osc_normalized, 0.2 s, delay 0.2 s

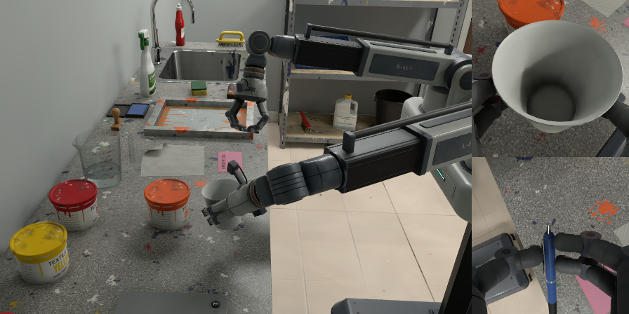R 651 0 162, 11 44 -89, 93 -36 -7, 8, tips 0 -14 129, 12 11 131, -12 10 131. L 689 299 121, 51 -58 -63, -69 -71 10, 70, tips 0 47 145, 12 -41 147, -12 -39 146. Camera 632 1150 724, 3 -87 -49, -100 -5 2

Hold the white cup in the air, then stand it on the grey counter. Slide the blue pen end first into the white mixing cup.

[0.113, 0.191, 0.162, 0.227, -0.031, -0.079, 1.00, 0.000, 0.000, 0.000, 0.000, 0.000, 0.000, 0.000, 0.000, 0.000, 0.026, -0.084, 0.013, -0.021, 0.046, -0.136, 0.13, 0.000, 0.000, 0.000, 0.000, 0.000, 0.000, 0.000, 0.000, 0.000]
